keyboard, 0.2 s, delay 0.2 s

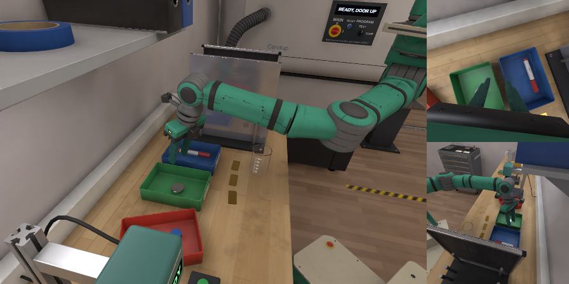R -98 496 659, -21 96 19, 64 -1 77, 45. Camera 588, 2 55 84, 100 -4 0

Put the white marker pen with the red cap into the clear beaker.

> a1 w34 k1 q7 l1 x13
